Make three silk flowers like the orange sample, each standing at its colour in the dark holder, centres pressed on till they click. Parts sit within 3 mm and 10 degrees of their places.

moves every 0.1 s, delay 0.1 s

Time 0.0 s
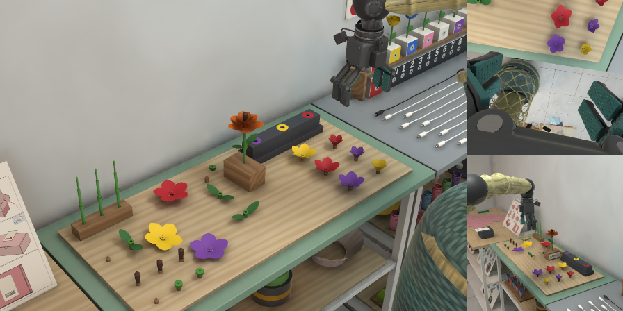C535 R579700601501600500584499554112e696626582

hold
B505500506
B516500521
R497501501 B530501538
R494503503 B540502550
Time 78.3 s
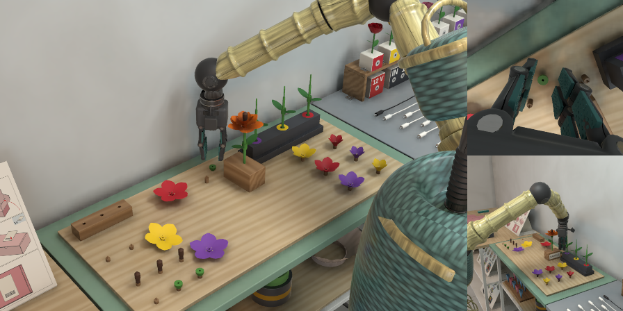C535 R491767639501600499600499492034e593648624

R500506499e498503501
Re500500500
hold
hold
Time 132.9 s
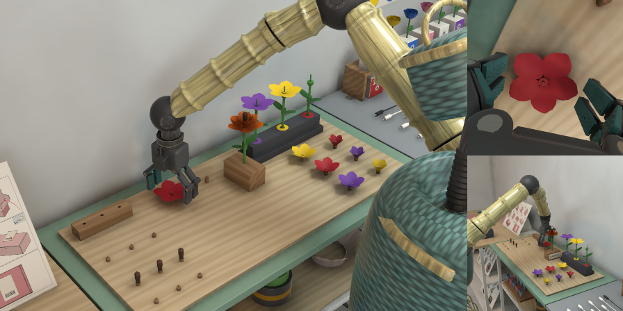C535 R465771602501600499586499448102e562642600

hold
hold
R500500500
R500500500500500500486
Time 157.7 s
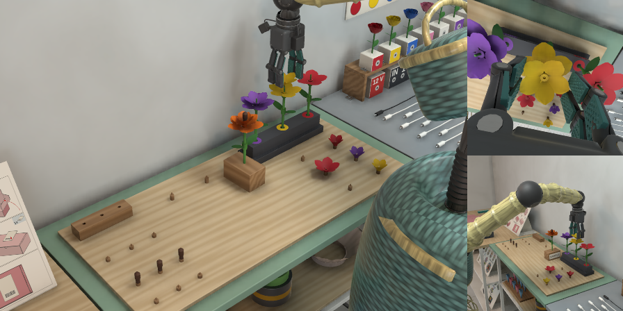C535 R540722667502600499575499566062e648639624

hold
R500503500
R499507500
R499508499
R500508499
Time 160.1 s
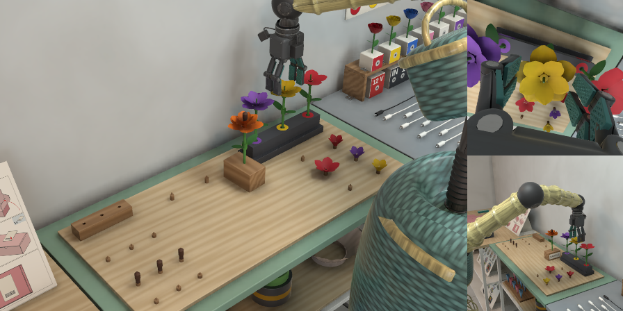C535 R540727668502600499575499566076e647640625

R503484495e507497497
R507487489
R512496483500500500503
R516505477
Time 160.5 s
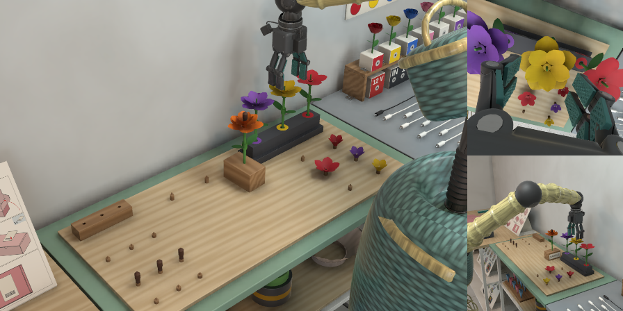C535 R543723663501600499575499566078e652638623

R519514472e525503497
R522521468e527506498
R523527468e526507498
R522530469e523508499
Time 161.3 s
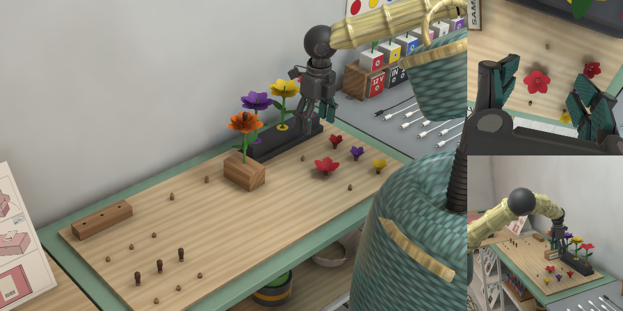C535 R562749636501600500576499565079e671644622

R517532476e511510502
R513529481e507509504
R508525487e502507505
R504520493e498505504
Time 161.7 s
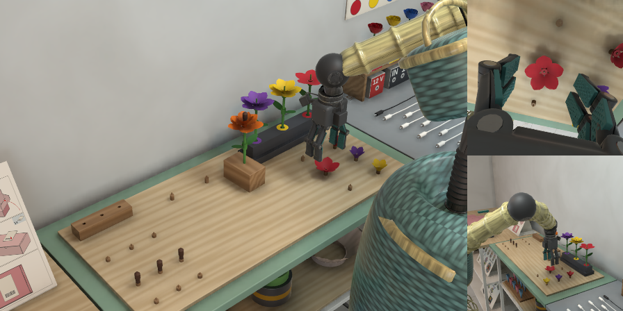C535 R567761629501600500576499565079e673648624

R501512498e498503503
Re499503502
hold
hold
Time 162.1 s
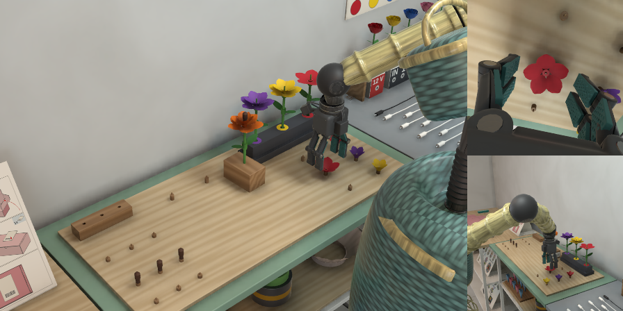C535 R567763629501600500576499565079e673649624

hold
R500506499
R500512499
R500514500
R500511500
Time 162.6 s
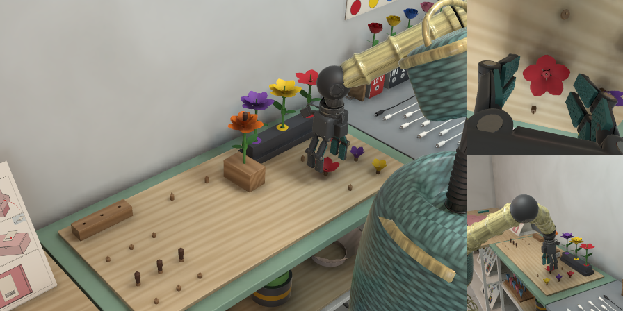C535 R567766629501600500576499565079e671650625

hold
R500501499
hold
R500500499500500500491
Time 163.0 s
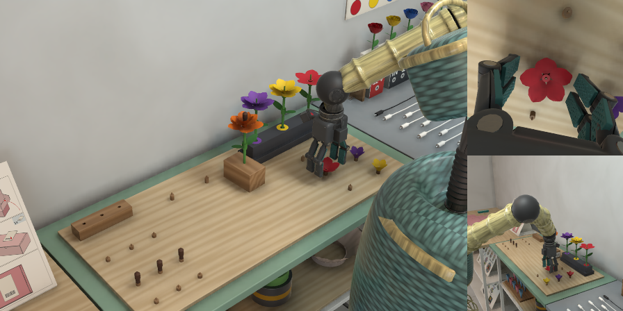C535 R567768629501600500576499565079e670650626

hold
hold
hold
R500500500500500500487
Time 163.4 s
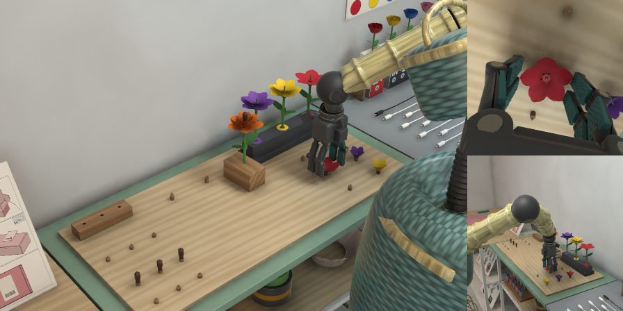C535 R567768629501600500576499565070e670650626

hold
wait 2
R499500499500500500493
R499500499500500500504
hold
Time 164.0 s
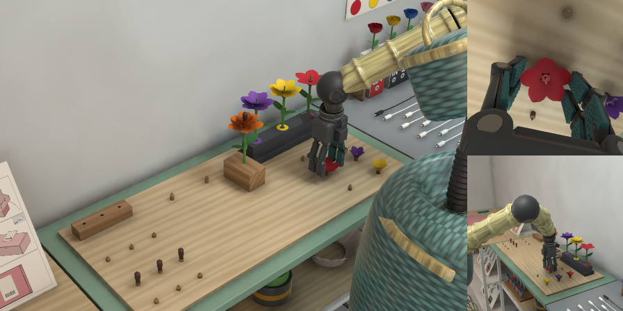C535 R567768629501600500576499565062e670650626

R500500500
hold
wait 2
R500489500
R499478502500501500500
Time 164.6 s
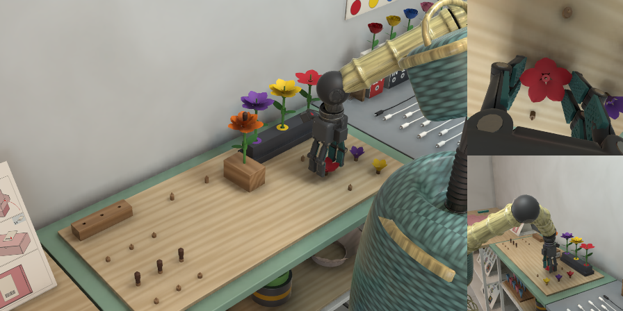C535 R567768629501600500576499565062e671649625

R498470508500504500500e510494493
R497466516500507500500e509494493
R496463526500509500500e506491492
R495460532500511500500e501490493
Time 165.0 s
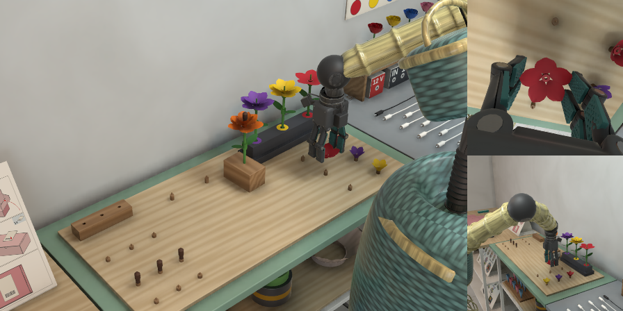C535 R566753636500600500582500558062e675646622

R494458534500513499500e498488493
R494458535500514499500e495487493
R494459536501513500500e493487494
R494460536501513500500e490487495
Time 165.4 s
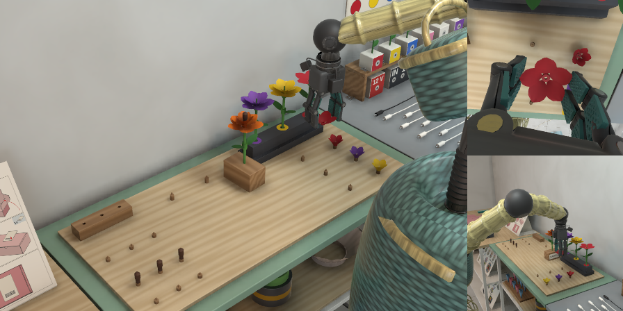C535 R564737650501600499591500542062e674641619

R494464539501513500500e486489497
R493469543500513499500e482491500
R493477546500513499500e478494503
R493484545501513500500e477497505
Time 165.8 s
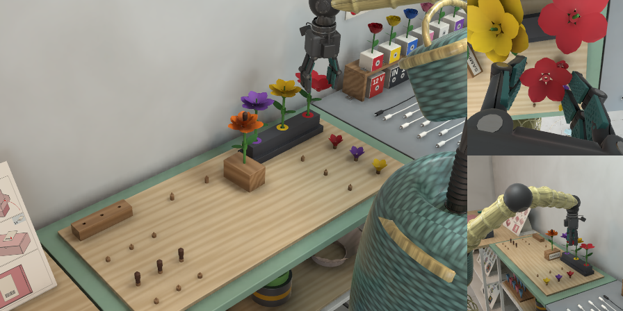C535 R562722668501600498597499523062e666637619

R494492538501510500500e480499506
R495497529501508500500e483501506
R497506518
R499512509501502500500
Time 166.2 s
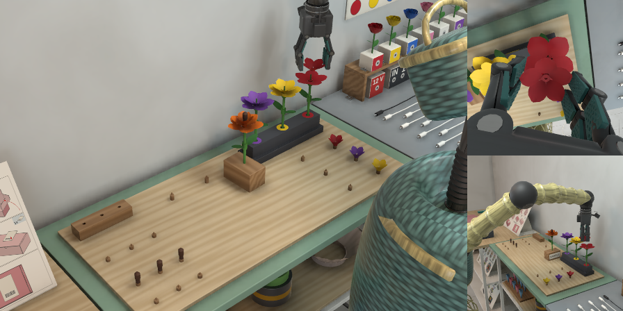C535 R559719683501600498600499509062e659638622

R500510502501501500500
hold
hold
hold
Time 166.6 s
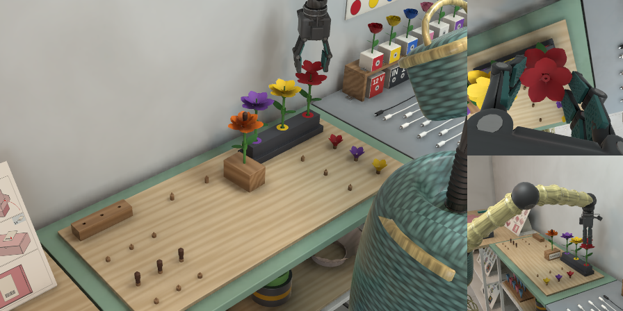C535 R559722684501600499600499508062e658638622

R500503499
R500507499
R500508499
R499508499
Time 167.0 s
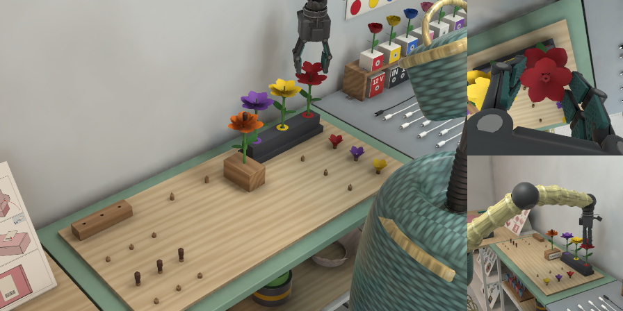C535 R559724684501600499600499508062e658639622

R499509500
R500509500
R500506499
R500502499
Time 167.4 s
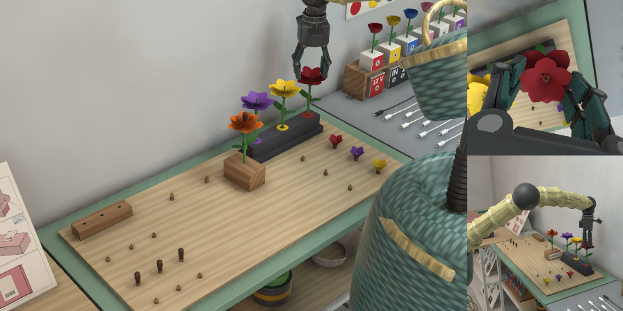C535 R559728684501600499600499508062e658640623

hold
hold
R500499500500500500513
hold
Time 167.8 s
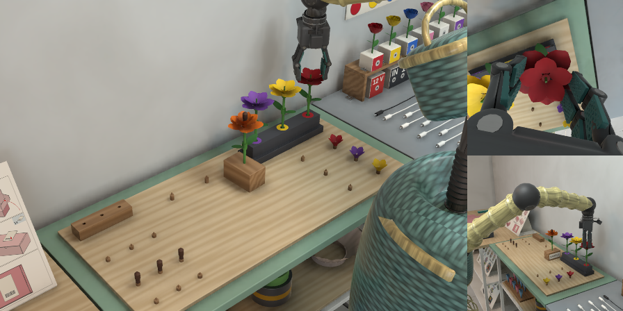C535 R559728684501600499600499508066e658640623

hold
hold
R499495499
R500487499e503499498
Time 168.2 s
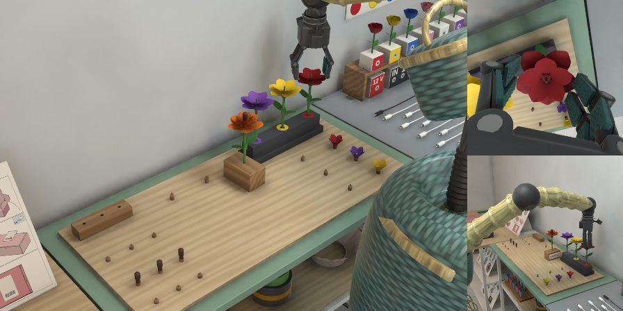C535 R559728684501600499600499508076e658640623

R502481496500499500500e507497496
R506482490500498500500e512496494
R512488483500497500482e519496493
R517496477500496500500e526499492
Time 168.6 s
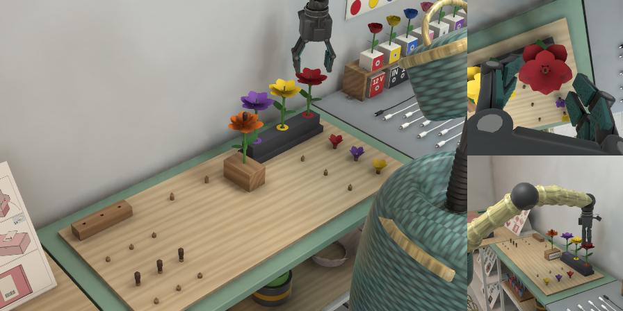C535 R562721680501600499599499511075e663638621

R520503473500495500500e530502492
R523508471500494500500e532506492
R521514473500493500500e529509494
R517521478499493499500e522512499
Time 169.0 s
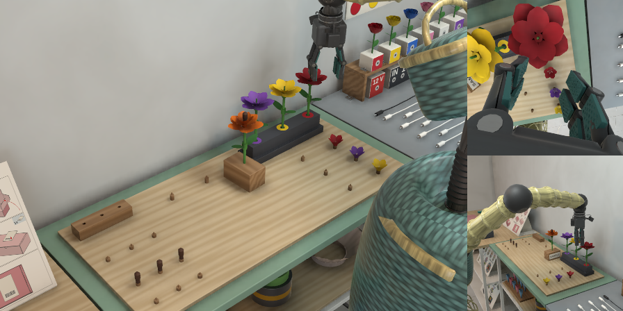C535 R570723670500600500598500518058e677641617

R512530484499494499500e515514503
R508538488500494500500e510515506
R508543490500493500500e507517508
R508546490499492500500e506518509
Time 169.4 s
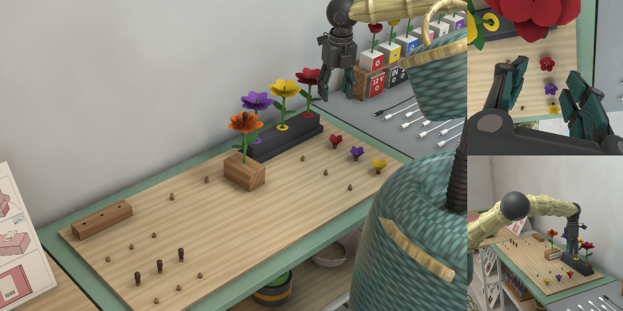C535 R575737663501600500596499528058e682647619

R507545490500493500500e505517508
R506541491500495500500e502515508
R504532494500496500500e500512507
R501523497e498508505
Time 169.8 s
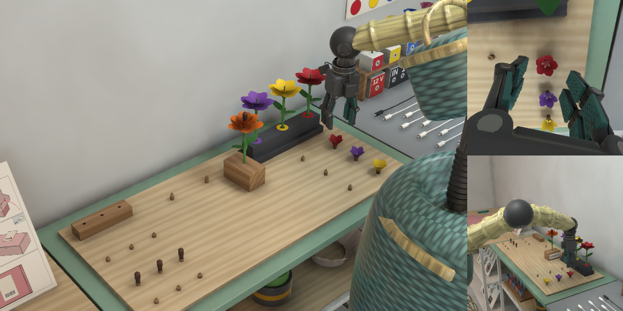C535 R578756660501600499593499537058e683654623

R500513499
R500505499
hold
hold
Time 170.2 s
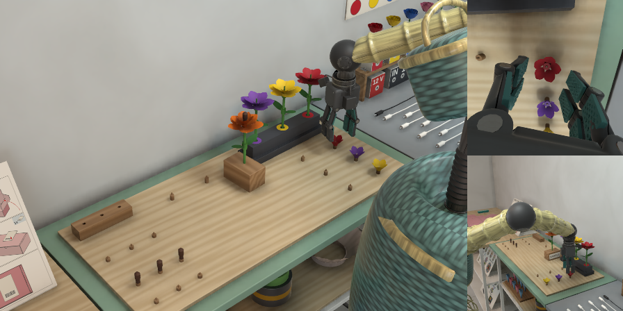C535 R579762659501600500592499538058e682655624

hold
R500505500
R500511500
R499513499
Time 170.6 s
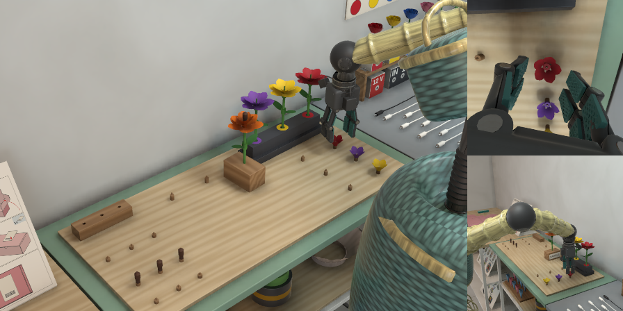C535 R579764659501600500592499538058e681655624

R499510499
R500505499
hold
hold
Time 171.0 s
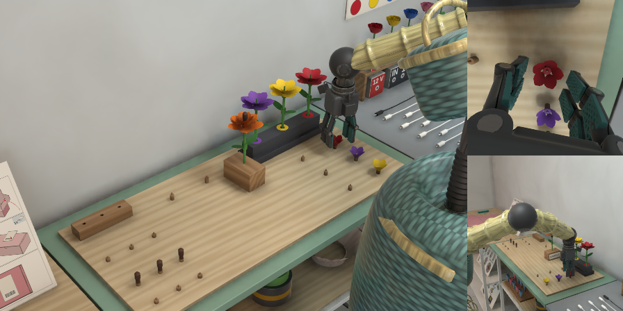C535 R579767659501600500592499538058e681656625

R499500499500500500491
hold
R500499500
R500499500
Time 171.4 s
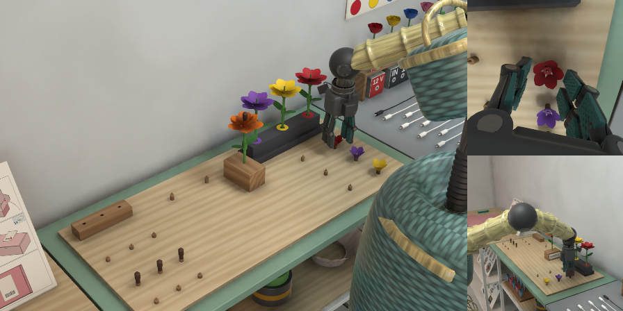C535 R579767659501600500592499538049e680656625

hold
R500500499500500500487
hold
hold
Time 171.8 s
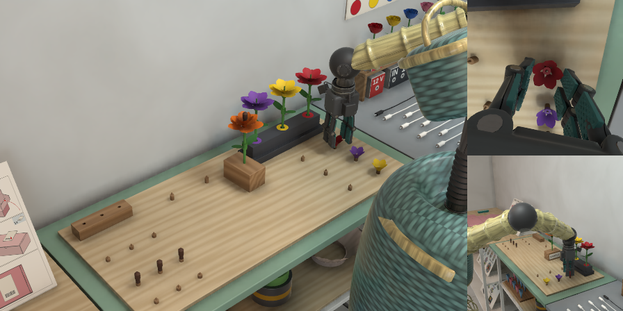C535 R579767659501600499592500538041e681656625

hold
R499499500500500500494
hold
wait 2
R500489499e505500498
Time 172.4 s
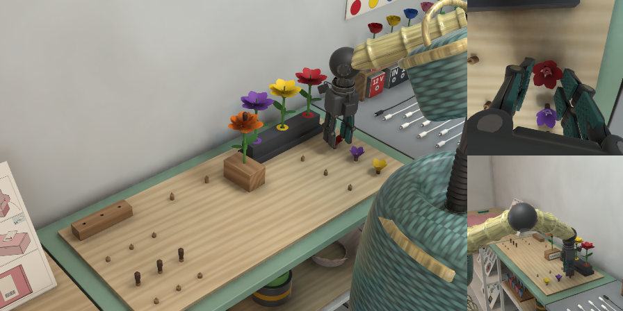C535 R579767659501600499592500538041e680656625

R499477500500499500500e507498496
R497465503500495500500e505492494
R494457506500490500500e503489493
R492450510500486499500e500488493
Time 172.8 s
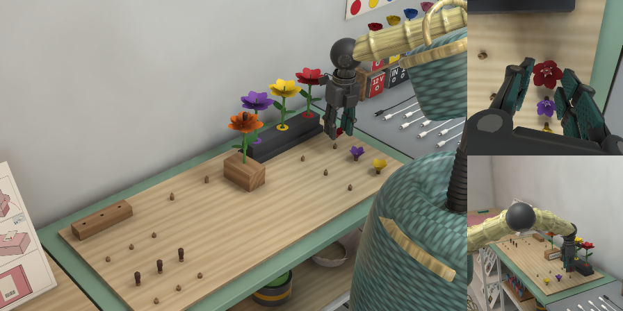C535 R577753661500600499589500545041e683653622

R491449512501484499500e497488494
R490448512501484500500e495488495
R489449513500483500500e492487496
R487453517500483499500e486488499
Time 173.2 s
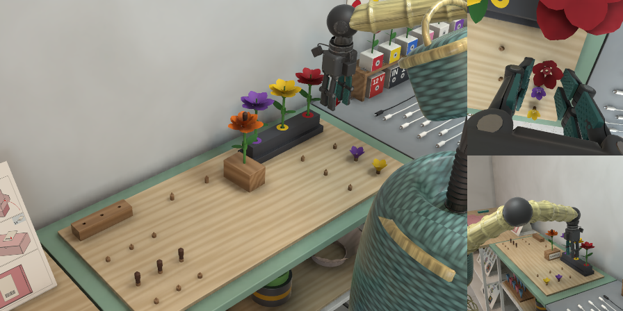C535 R574733666500600500578500563042e682648620

R483459522500484499500
R479470527501485500500
R478482529501486500500
R481493525501489500500e475500509
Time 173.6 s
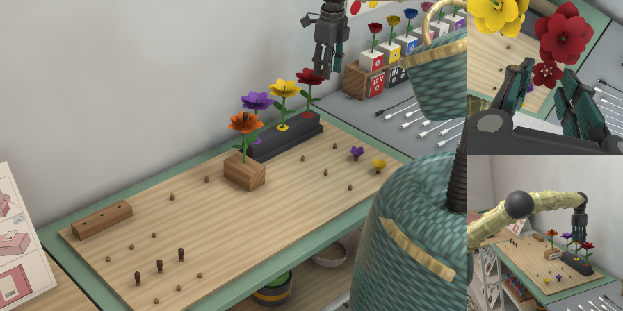C535 R566717676501600500560500580041e670643622

R486501519501492500500e482504509
R492509511
R497513503
R499509500
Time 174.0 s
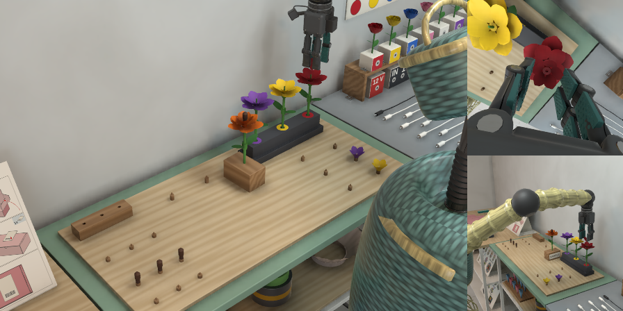C535 R561720683501600500552499585041e665645625

hold
R500500499500499500500
hold
hold
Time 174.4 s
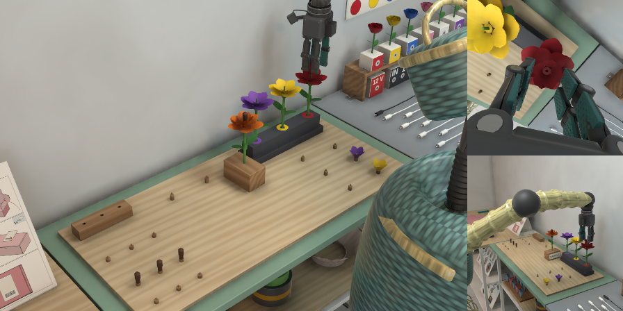C535 R561721683501600501551499586041e665645625

R500502499
R500505499
R500507499
R500506500
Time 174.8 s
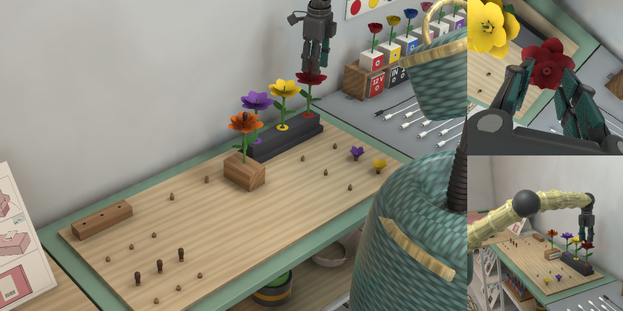C535 R561722683501600501551499586041e665646625

R500506500
R499506499
R499504499
hold
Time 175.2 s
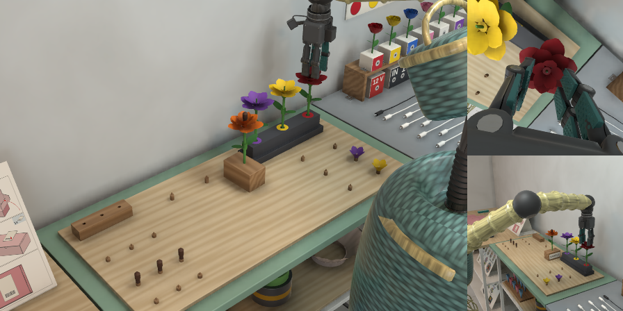C535 R561725683501600501551499586041e665646626

hold
hold
hold
R500500499500500500514
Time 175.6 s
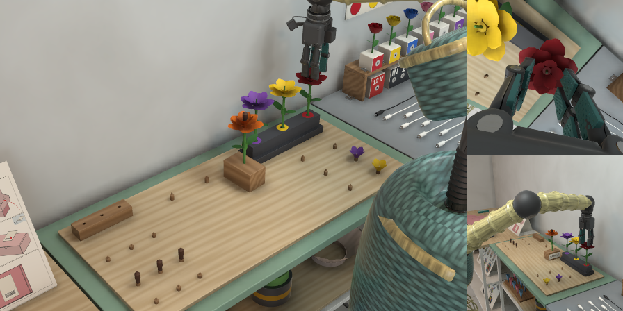C535 R561725683501600501551499586041e665646626

hold
hold
hold
hold
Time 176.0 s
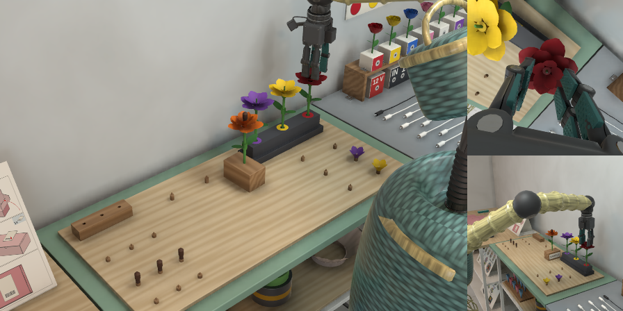C535 R561725683501600501551499586041e665646626

hold
hold
hold
R500498499
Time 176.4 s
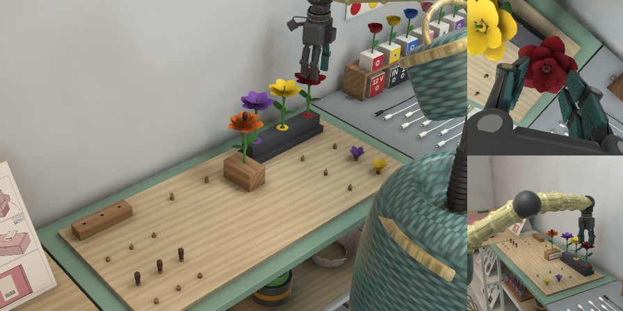C535 R561725683501600501551499586055e665646626

R500491499
R501484497
R505485491e510499496
R511492484500500500503
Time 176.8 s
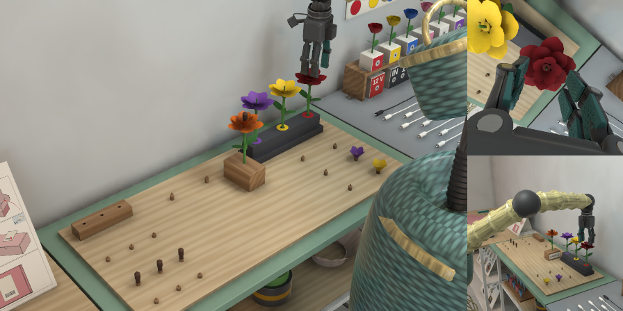C535 R562720681501600501551499586055e667645624

R518502478
R522509473
R525515467e536513493
R527519464e539518493
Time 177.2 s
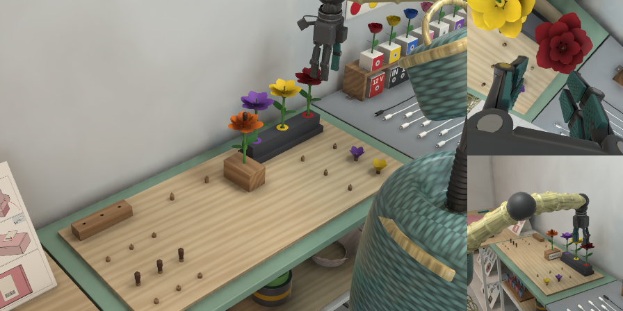C535 R570723672500600501552499586058e680648621

R528523464499501500500e538521493
R527526465e536523494
R527527465e535526494
R527528466e534530494
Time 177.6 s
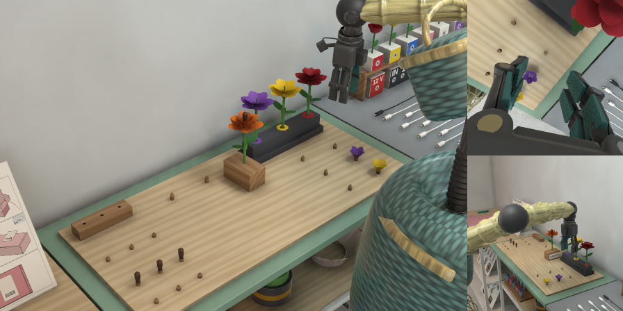C535 R582733657500600501552499585058e697659618

R526529466e533535494
R525529468499500499500e531538495
R521526472e526537496
R517522477e523543498
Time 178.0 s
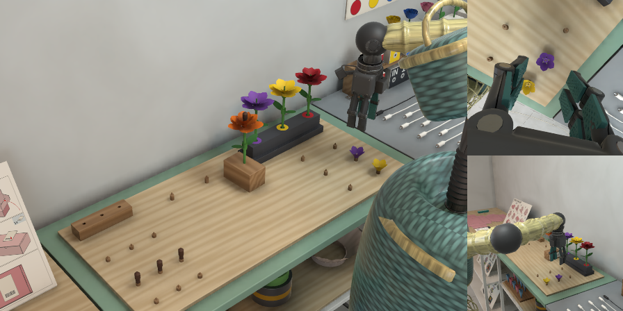C535 R593746643500600500552500585058e711675616

R515521479e521560501
R514523481e519570501
R513524484e513565499
R509522490e508545498
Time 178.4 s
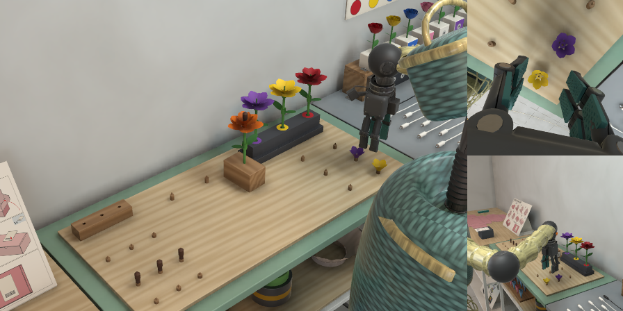C535 R600756633500600500552500585058e719704615

R504516495e502519499
R500508498
hold
hold
